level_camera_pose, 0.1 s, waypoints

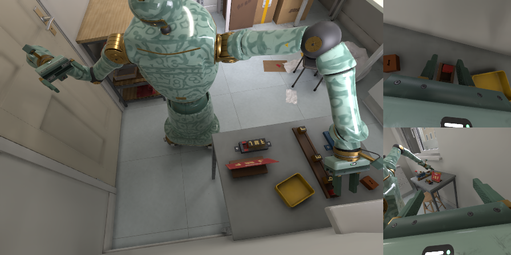R -496 433 486, 80 7 -59, -59 -6 -81, 110. L 456 666 118, 9 69 -71, -99 -1 -14, 42. Base. Camera 732, -8 86 50, 100 9 0
R376608372580507441441494419110 L614667280509569429401499486042 B500500500

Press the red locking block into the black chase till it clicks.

R376608372581507441441494419110 L614667279509569428401499486042 B500500499
